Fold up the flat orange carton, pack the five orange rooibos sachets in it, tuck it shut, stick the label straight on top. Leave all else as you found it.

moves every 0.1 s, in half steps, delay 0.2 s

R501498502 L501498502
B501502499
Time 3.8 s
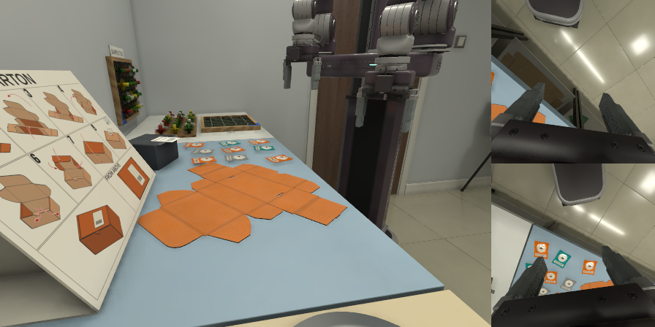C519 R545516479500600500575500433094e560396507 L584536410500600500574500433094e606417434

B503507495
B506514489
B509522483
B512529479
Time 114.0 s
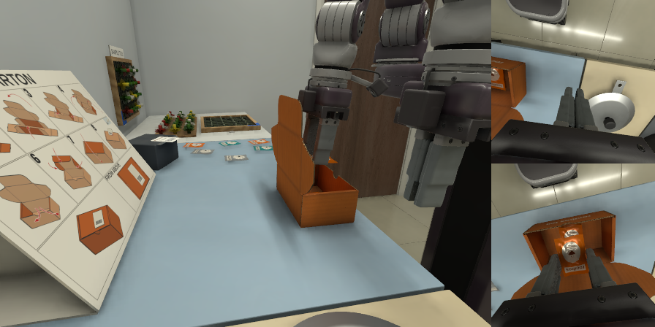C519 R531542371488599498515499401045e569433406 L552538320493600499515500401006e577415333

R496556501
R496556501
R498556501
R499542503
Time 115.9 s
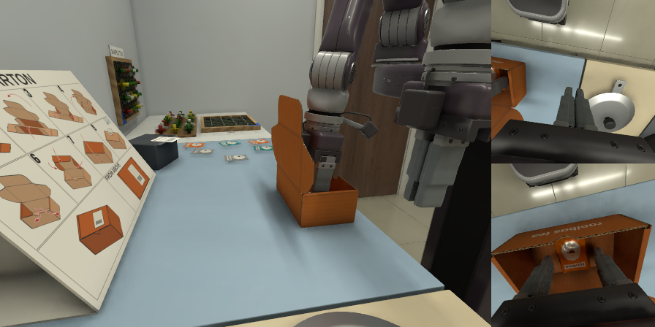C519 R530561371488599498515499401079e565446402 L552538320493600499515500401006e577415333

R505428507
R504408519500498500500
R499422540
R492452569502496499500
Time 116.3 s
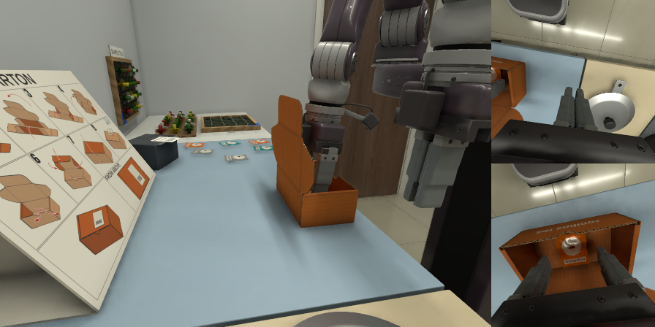C519 R530551372488599497515499401079e568436406 L552539320493600499515500401006e577415333

R486478595502492496500
R481494613502492496500
R480504619502492496500
R479508621502492496500
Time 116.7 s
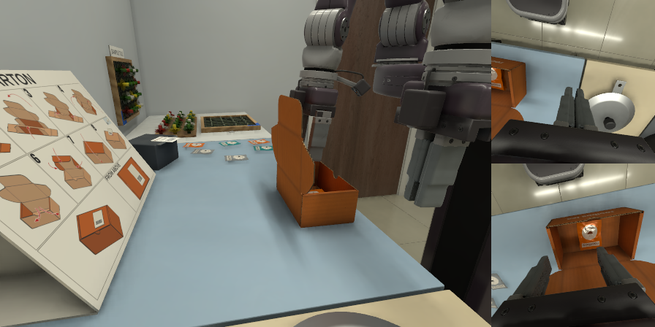C519 R529543385489599497519499402079e567429414 L552538320493600499515500401006e577415333

R479510621503492498500
R479510621503492498500
R479510621503492498500
R481508623503492498500
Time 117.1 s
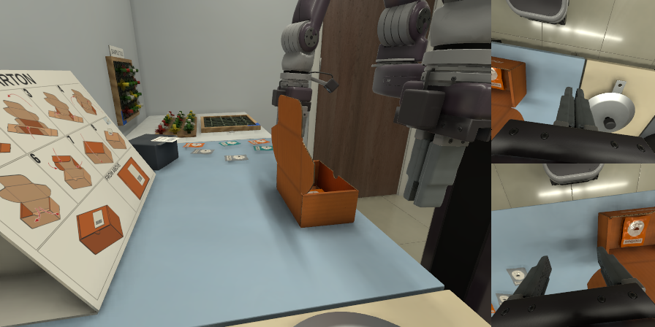C519 R524544414492600497526499403079e560426431 L552538320493600499515500401006e577415333

R481508623503492498500
R479510621503490498500
R479510621503490498500
R479508621503492498500
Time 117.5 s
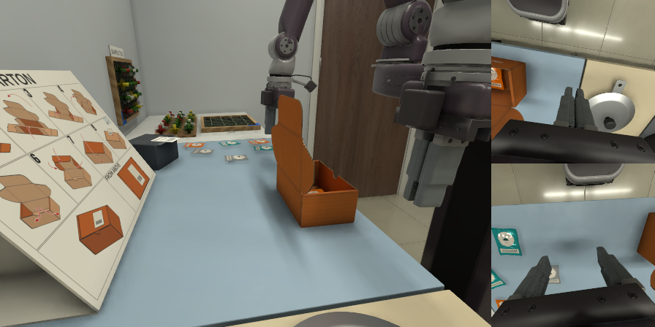C519 R520546440495600497532499405079e555428447 L552538320493600499515500401006e577415333

R479508621503492498500
R478508620503492498500
R479510621503492498500
R479510621503492498500
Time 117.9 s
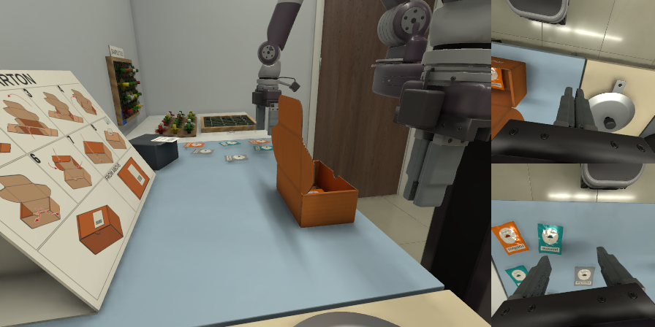C519 R515549465497600497538499408079e551431463 L552538320493600499515500401006e577415333

R479508621505492497500
R485506593504494499500
R495502545503496501500
R501498512
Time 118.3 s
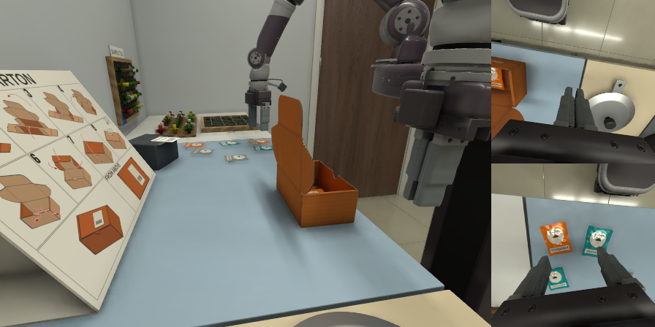C519 R511551490500600498544499410079e550438477 L552538320493600499515500401006e577415333

hold
hold
hold
hold
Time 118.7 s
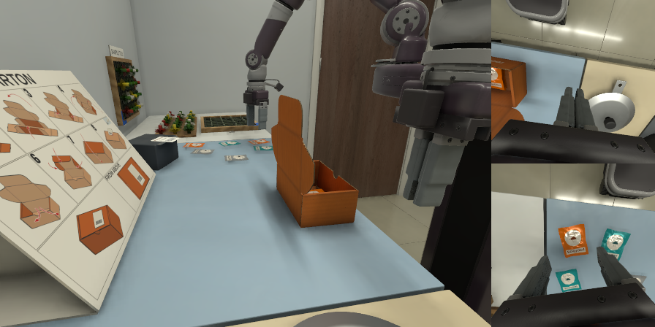C519 R511551494500600499545499411079e550438477 L552538320493600499515500401006e577415333

R501498497
hold
R502498499
hold
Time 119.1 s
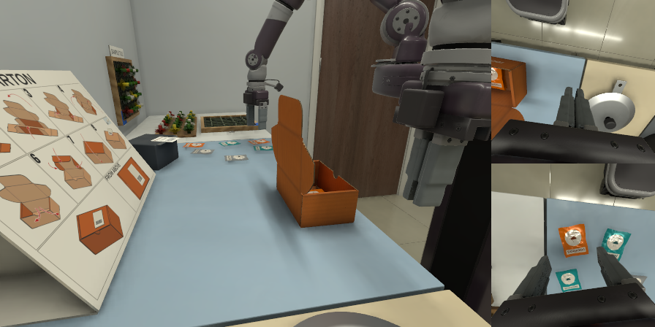C519 R510551493500600499545500411079e550438477 L552538320493600498515500401006e577415333

hold
R507526500
R513552501
R511562502
R508558502
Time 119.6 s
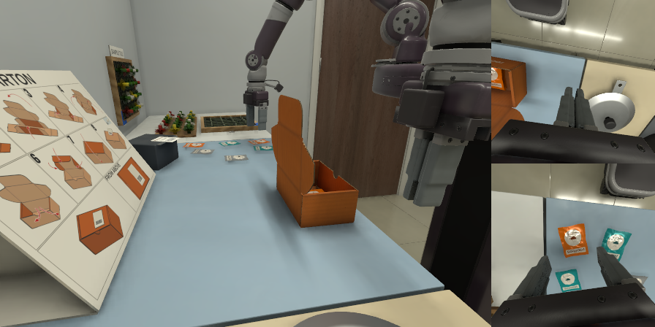C519 R511555493500600499545499411079e548442478 L552538320493600499515500401006e577415333

R506540501
R504520499
R502504499
R502502499
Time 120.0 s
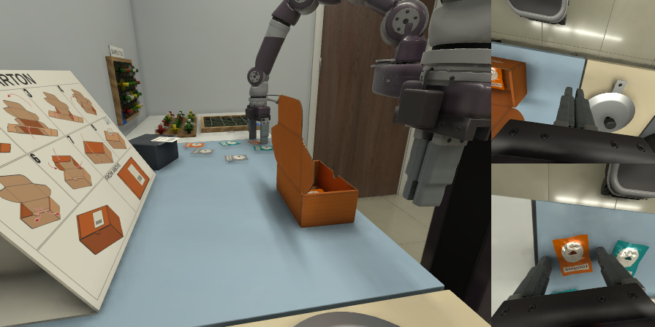C519 R512566494500600499545499411078e546449479 L552538321493600498515500401006e577415333

hold
hold
R502500499500500500465
R502498499
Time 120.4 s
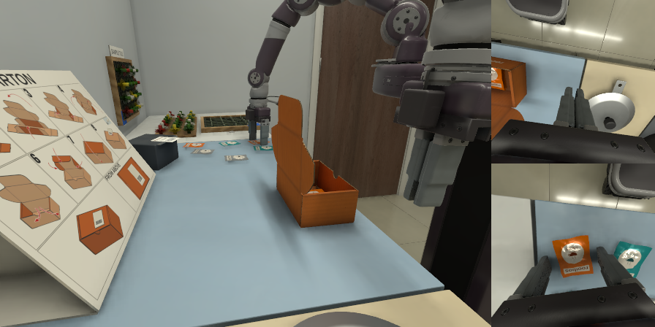C519 R512566494499600500545500411079e546449479 L552538320493600499515500401006e577415333

hold
R503492501
R502454496
R504418488
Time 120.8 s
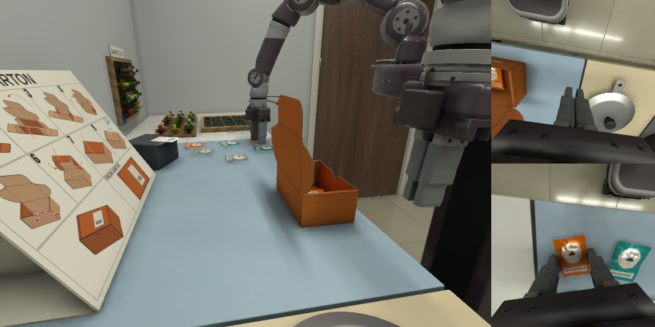C519 R512566494500600500545500411046e546448479 L552538320493600498515500401006e577415333

R509412460498502501497
R514422432498504501500
R518436410498506501500
R520450396498508501500
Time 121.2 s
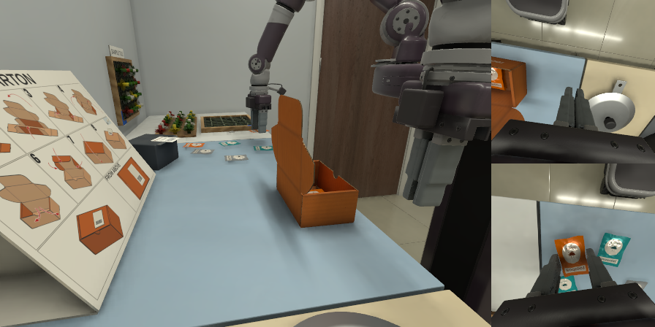C519 R513551488498600500544500410045e552433472 L552538321493600498515499401006e577415333

R522464388498508501500
R522476385497508502500
R524488384497508502500
R523496382497510502500
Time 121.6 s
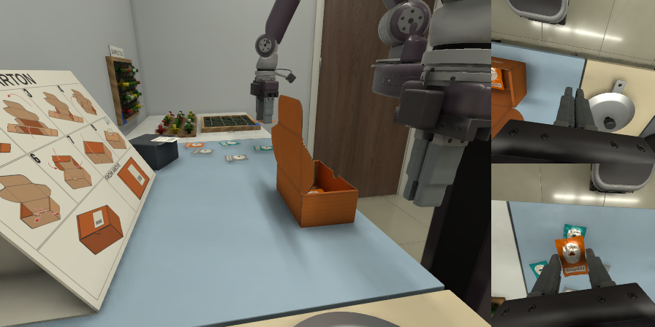C519 R517541466496600500539501408044e557424458 L552538320493600499515500401006e577415333

R523500382497508502500
R523500382497508502500
R524502381497508502500
R524502384497508502500
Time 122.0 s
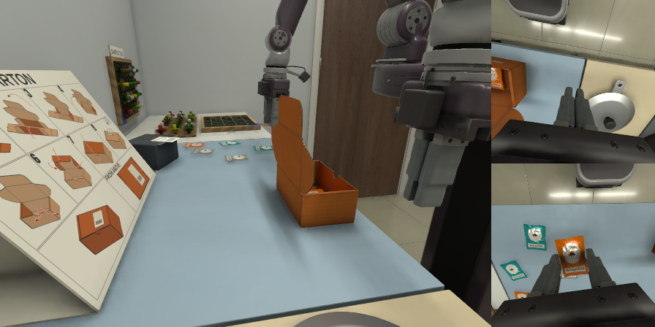C519 R521540440494600500532502405044e559422443 L552538320493600498515500401006e577415333

R524502381495508503500
R523502382495508503500
R523502382497508502500
R524502381496510501500
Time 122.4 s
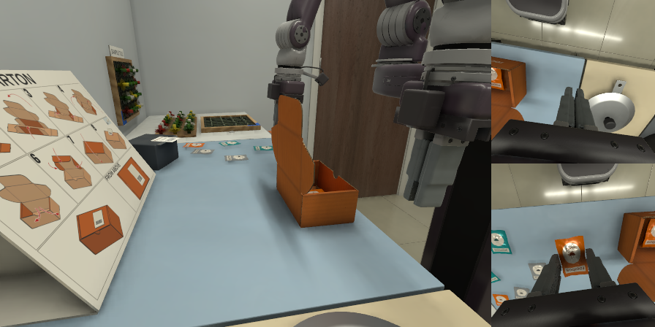C519 R525541415491600499526501404044e563424428 L552538320493600499515500401006e577415333

R523502382495508503500
R524502384497508502500
R523502382497508502500
R521500390495508503500
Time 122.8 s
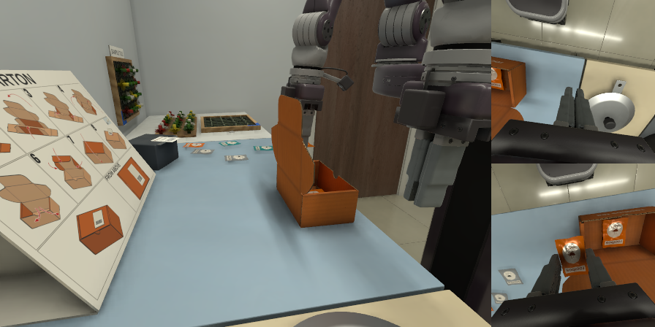C519 R528542393489599499520501402044e566427418 L552538320493600499515500401006e577415333

R515500431
hold
R503498498
hold
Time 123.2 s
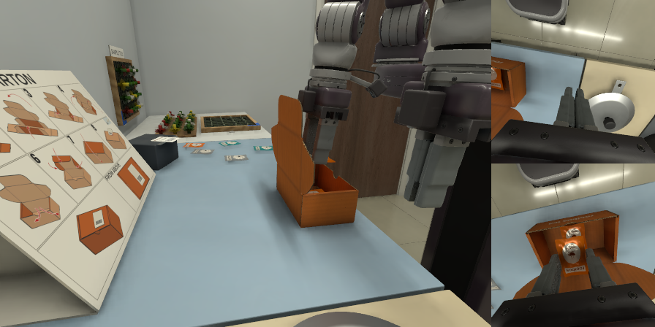C519 R532542371487599498515500401044e570432406 L552539320493600499515500401006e577415333

R501502502
R497530499
R494562499
R493578500
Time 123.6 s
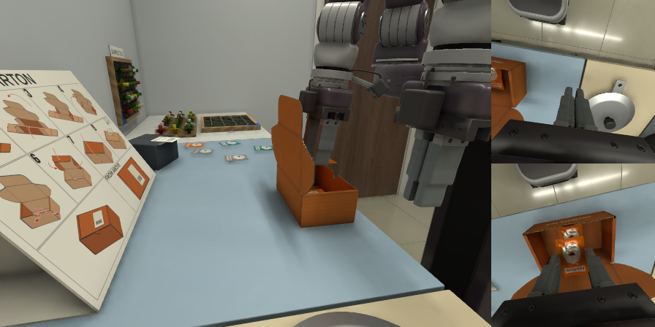C519 R531543371487599497515499401044e569434406 L552538320493600499515500401006e577415333

R496574501
R499544503
hold
R501500502
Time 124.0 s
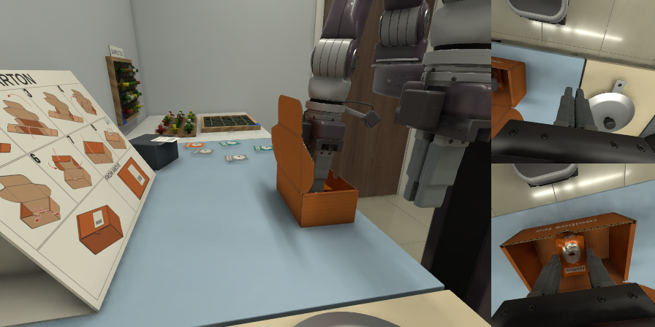C519 R530559371488599498515500401044e565445402 L552539320493600499515500401006e577415333

hold
R501498502500500500534
hold
hold
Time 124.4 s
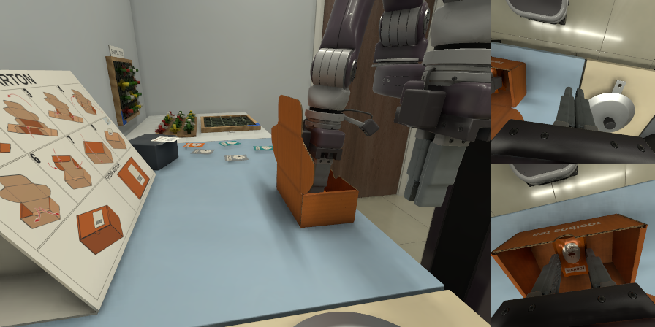C519 R530560371488599497515499401044e565445402 L552538320493600499515500401006e577415333

hold
R501490502
R503446505
R505402514
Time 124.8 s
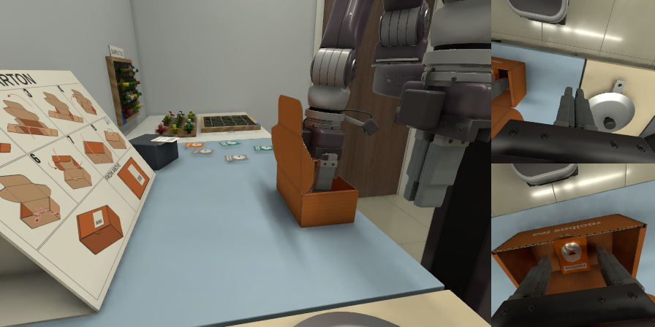C519 R530559371488599498515499401078e565445402 L552538320493600499515500401006e577415333

R500390539499502503500
R492402569501504502500
R482416590501504502500
R475430605501504504500
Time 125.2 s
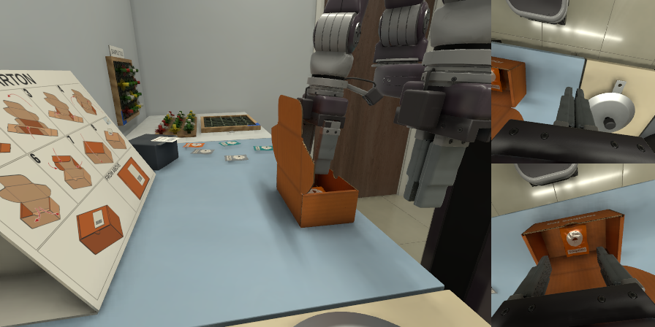C519 R530540377486599497514499401078e570427412 L552538320493600499515500401006e577415333

R467448610502506506500
R455464611503506505500
R440486610503506505500
R426506605502506506500
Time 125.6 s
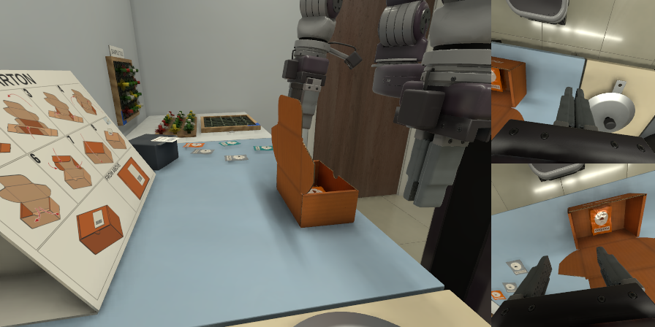C519 R525528395483599497512499401078e572418424 L552538320493600499515500401006e577415333

R420520599502506506500
R418526596502506506500
R417528594500506507500
R415528595501506509500
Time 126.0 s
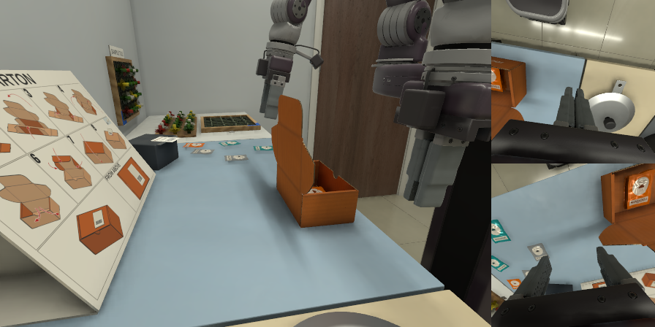C519 R509529420480598498507500400078e561420437 L552538320493600499515500401006e577415333

R418528596501506509500
R417528594501506509500
R417528594500506507500
R417528594500506507500
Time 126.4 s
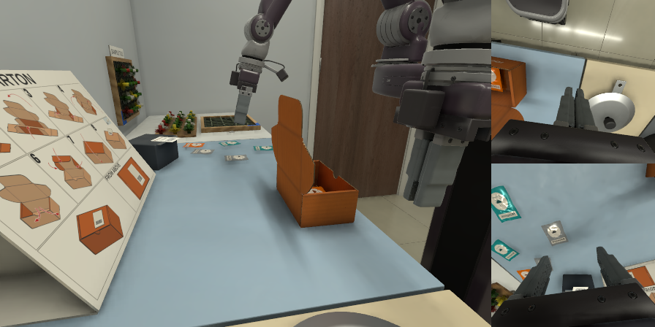C519 R491536440475597499503499400078e550429447 L552538320493600499515500401006e577415333

R417528594501506509500
R417528594501506509500
R417528594501506509500
R416530593501506509500
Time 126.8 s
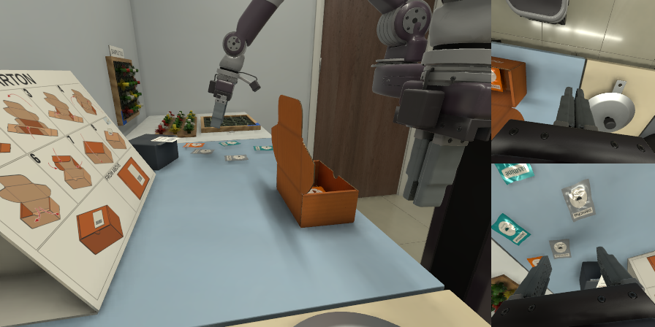C519 R473542460471596500499499400078e540442458 L552538320493600499515500401006e577415333

R416528593501506509500
R421526586501506509500
R453516555
R486506519
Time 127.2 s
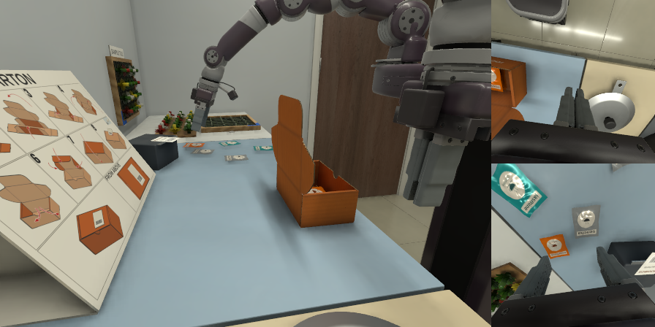C519 R455549480468595501494499400078e533464468 L552538320493600498515500401006e577415333

hold
hold
hold
hold
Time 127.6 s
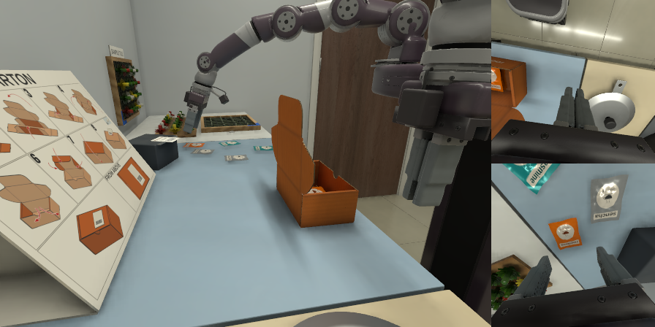C519 R451550484466594502494499400078e533468469 L552538320493600498515500401006e577415333

R502524506500496500500
R505550511500490500500
R502562510500490500500
R496556505
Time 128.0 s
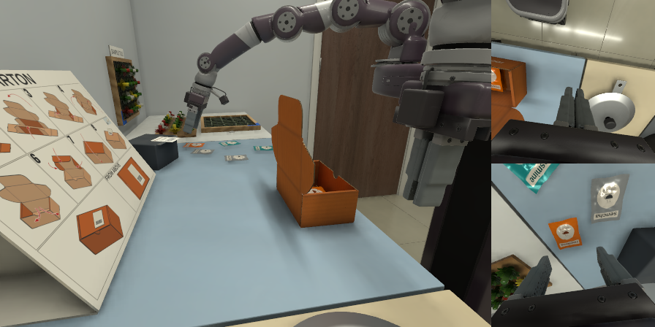C519 R451554485466594501496499400078e533474470 L552538320493600499515500401006e577415333

R497540502499498503500
R500520500
hold
hold
